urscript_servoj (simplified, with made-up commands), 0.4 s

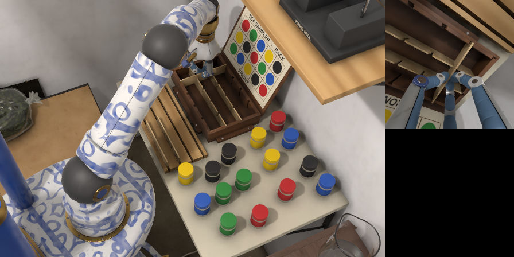R joints -1 43 26 83 -21 59 -41, 582 165 910, 0 0 -100, 30 95 0, 0, tips 0 -9 146, 5 4 145, -5 4 145. Torso joints 520. Base. Camera -131 -556 2054, 39 42 -82, 74 -67 1
servoj([-0.0201, 0.7511, 0.4556, 1.4430, -0.3654, 1.0251, -0.7092])
rq_move(255)
set_thumb([0.000, -0.009, 0.146])
set_index([0.005, 0.004, 0.145])
set_middle([-0.005, 0.004, 0.145])
set_torso([0.520])
set_base([0.000, 0.000, 0.0000])

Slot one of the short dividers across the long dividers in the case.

servoj([-0.0256, 0.7660, 0.4495, 1.4467, -0.3703, 1.0097, -0.7043])
set_thumb([0.000, -0.003, 0.143])
set_index([-0.002, 0.000, 0.140])
set_middle([0.003, 0.000, 0.141])
set_base([0.000, 0.000, 0.0001])
